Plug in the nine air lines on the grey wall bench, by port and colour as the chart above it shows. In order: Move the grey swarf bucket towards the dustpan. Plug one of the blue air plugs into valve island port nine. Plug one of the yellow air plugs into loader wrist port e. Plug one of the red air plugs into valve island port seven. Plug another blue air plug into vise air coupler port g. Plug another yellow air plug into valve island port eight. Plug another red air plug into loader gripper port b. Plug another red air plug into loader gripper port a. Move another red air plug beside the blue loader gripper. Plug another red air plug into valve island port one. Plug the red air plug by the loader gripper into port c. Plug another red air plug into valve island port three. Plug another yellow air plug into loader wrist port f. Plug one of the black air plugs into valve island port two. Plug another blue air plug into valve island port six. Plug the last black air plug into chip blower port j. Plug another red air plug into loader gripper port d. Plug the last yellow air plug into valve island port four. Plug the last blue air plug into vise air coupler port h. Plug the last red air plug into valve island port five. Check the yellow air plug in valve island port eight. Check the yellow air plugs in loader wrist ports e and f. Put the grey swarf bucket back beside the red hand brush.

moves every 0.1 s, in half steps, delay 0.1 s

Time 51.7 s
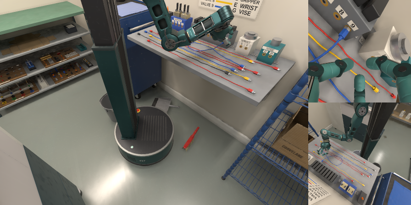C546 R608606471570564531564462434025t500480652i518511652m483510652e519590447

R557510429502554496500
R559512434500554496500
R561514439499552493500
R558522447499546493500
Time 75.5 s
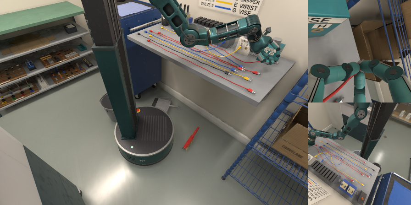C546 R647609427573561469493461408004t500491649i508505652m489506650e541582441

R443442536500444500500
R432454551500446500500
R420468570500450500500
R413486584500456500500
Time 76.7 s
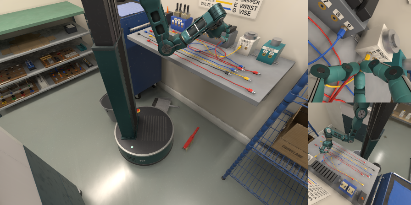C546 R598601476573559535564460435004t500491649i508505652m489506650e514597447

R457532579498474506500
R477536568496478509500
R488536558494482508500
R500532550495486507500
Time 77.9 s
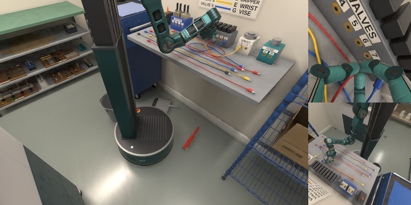C546 R593614502559565548580462453004t500491649i508505652m489506650e513597454

R504500502499494502500
R510500502499490502500
R515500506500490500500
R516502509500494500500
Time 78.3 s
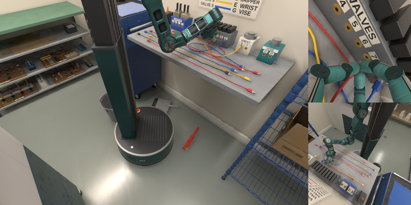C546 R594614503557565551582462457004t500491649i508505652m489506650e516596454

R517500512500496500500
R518498514
R521498518
R524496521
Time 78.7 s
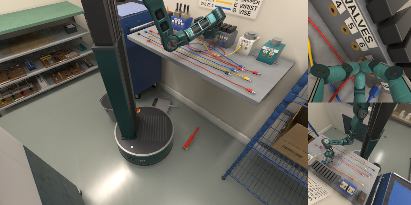C546 R596615504555566552583463459004t500491649i508505652m489506650e519595455

R522498520
R518500514
R511500509i502501501
R505500504i504502501
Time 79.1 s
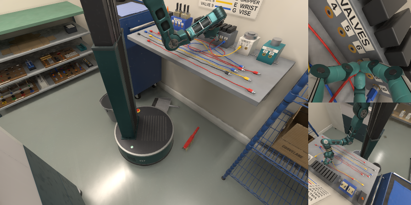C546 R597614505555566551583463459004t500491648i507504652m489506650e521594456

R500502500i505503502
R497502497i506503502
R496502494
Ri505503502
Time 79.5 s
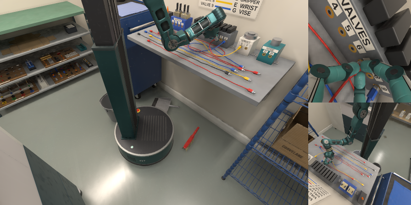C546 R597614505556565552583462459005t500491649i509505653m489506650e520595456

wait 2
R498500495t500511494i499500500m517490489
R496500494t500501500i500500499m501500500
R494498493t500499500i501501500m499500500
R492496492t500498500i502501500m498501500
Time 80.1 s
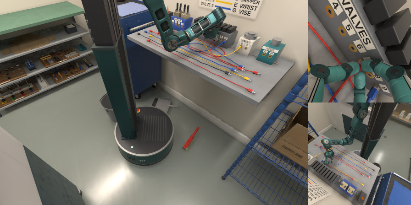C546 R597614505556565552583462459006t500490649i510506652m489507651e519595455

R486484487t500498499i503502500
R480470480501504498500t500497500i503502501m498501500
R472460464503516497500t500495501i506503500m497502500
R470464448503530499500t500494502i506504500m496502501
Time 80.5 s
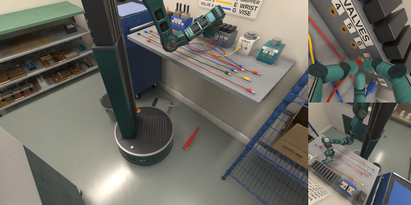C546 R594611502556564552582462458011t500488649i512507653m487507651e518596454

R488476442500542500500t500494503m496502502
R510490446499550502500t500495502m497502501
R521498450499554502500t500497502m498501501
R523502451499556502500t500498501
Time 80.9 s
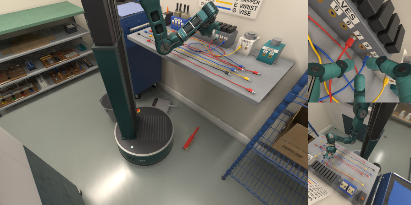C546 R592606491568564535568462437023t500481652i518510653m483510652e510598452

R523500451498556499500
R523500451500556500500
R523500451501556498500
R525500452501554498500
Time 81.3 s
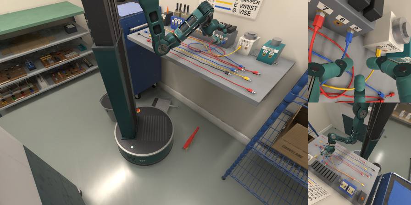C546 R597606480576565506539462416025t500479652i519511653m482510652e507599452

R526502450499554497500
R526504450499556497500
R525506452499556497500
R527504453499554497500
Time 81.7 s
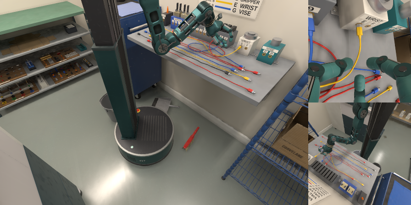C546 R602606469573564476503462408025t500479652i519511653m482510653e507599454

R528506451497554497500
R528508451497556497500
R528508451496556498500
R528506451498554499500
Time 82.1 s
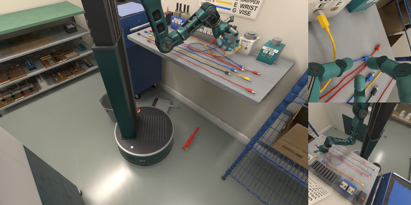C546 R608608458559562449466461414025t500479652i519511653m482510653e513597456

R528508451499552497500
R526514455497548497500
R518530469498534499500
R509542484500516500500
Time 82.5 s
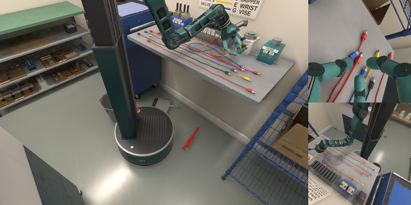C546 R613610447537561430437461433025t500479652i519511653m482510653e522593459

R502534494500506500500
R498514499
hold
R500500500500498500500
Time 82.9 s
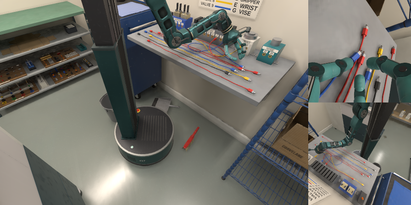C546 R614616445530561427432460439026t500479652i519511653m482510653e524593459

R500500500
hold
R502500496t500503500i497498500m503499500
R511510479500504500500t500505500i495497500m504497500
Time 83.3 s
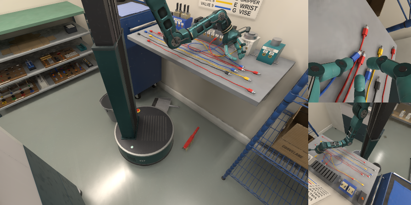C546 R614616445531561427432460438025t500479652i519511653m482510653e523593459

R520522463500508500500t500505500
R521532461t500503499i496498498m504498498
R515536471500504500500t500511495i486492492m514492492
R506532487t500503499i495497498m504497498
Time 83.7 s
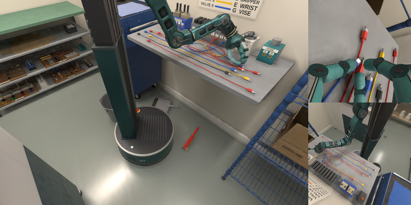C546 R618622438528561425430460441010t500486651i511507651m489506650e526592457

R501526498t500508496i490494495m510494495
R498520504t500509496i490494495m511494494
R499520502i490494494
R501520503t500507497i494497496m510494494
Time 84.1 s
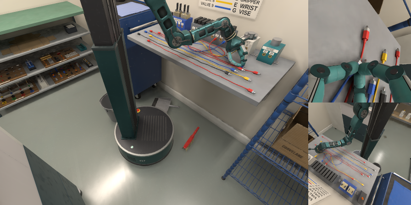C546 R618623438528559425429461442000t500490650i504502648m491505650e526592457

Rt500505498i497498498m508495496
Rt500502499i501500500m505497498
R501516503t500501500i502501501m503498499
R501514503t500499500i502501501m502499499
Ri502501501
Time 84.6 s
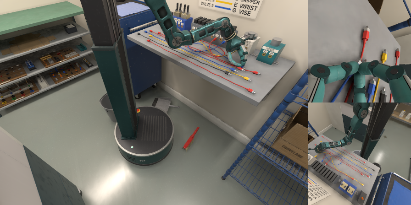C546 R618623438528560425429461442002t500490650i506503648m491505650e526592457

Ri502501501m501499500
R501512503t500501500i501500500m502499499
Rt500503499i496498498m505497497
R500508504t500504499m506496497
R495494515t500501500i500500499m503498499
R490476528t500494502i508504503m496502501
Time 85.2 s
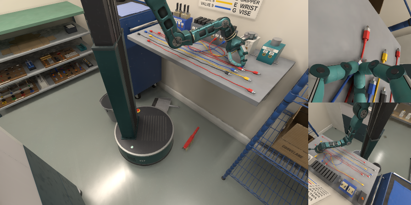C546 R618623438528560425429460442002t500489650i505503648m490505650e526592457

R488462538t500490502i512507504m491505502
R486462537t500490502i511506504m490506503
R490474524
R496490509
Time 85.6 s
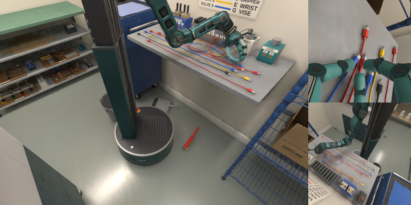C546 R615617444528561426429460441020t500481652i515509652m485509652e525592460

hold
hold
hold
R510512478500510500500
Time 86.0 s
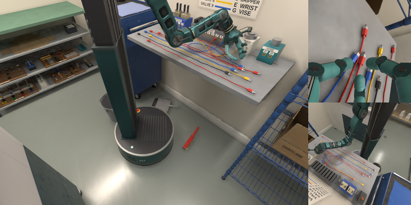C546 R615616445528561425429460441025t500479652i518510653m482511653e526592460

R518524458500518500500
R517532461500514500500
R511532481
R509520500500494500500
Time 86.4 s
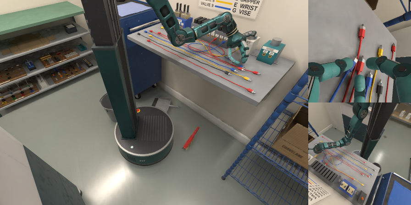C546 R617620439521561423425460448026t500479652i518510653m482511653e529590459

R510506507501488498500
R509500508501486498500
R510500507500486500500
R513500506500486500500
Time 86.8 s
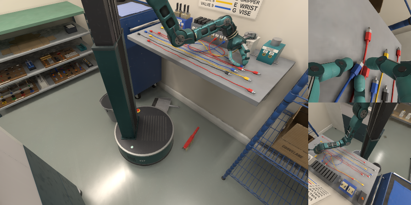C546 R619622440526561425428461443026t500479652i518510653m482511653e528591458

R513500506500486500500
R511500505500486500500
R511500505500488500500
R507500503500492500500
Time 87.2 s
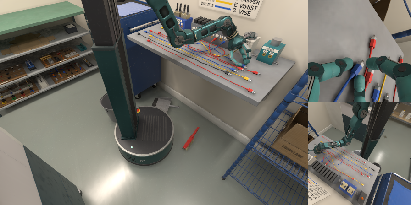C546 R623622441534560428435460436026t500479652i518510653m481511653e528591458

hold
hold
hold
R495512496500496500500
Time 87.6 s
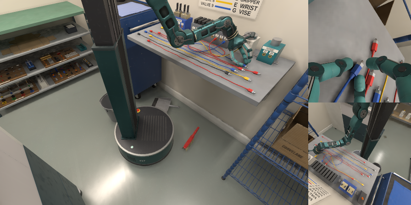C546 R623622442536560429436460434026t500479652i518510653m481511653e528591458

R492522494500492500500
R493518495
hold
Rt500498501
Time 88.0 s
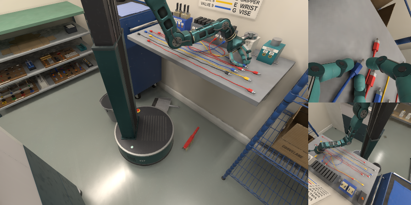C546 R623624441539560430438461432023t500481652i518510653m483510652e525592457

Rt500497501
Rt500500501i497498500m501500501
Rt500503501i495497500m503498501
hold
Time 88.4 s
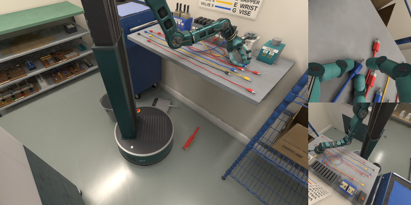C546 R623624441539560430438461432021t500482651i517510653m484509652e525592457

R499512497t500503501i495497500m503498501
Rt500497501i495497500m499501501
Ri495497500m498501500
Ri495497500
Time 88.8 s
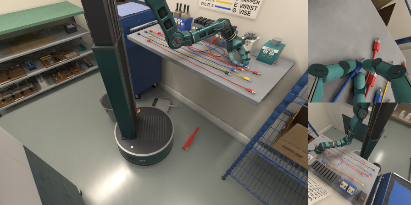C546 R622624441539560430438461432013t500484652i511506653m487508653e525592457

Ri495497500
Ri495497500
Rt500508496i487492491m512493493
Rt500519490i476486479m525486483
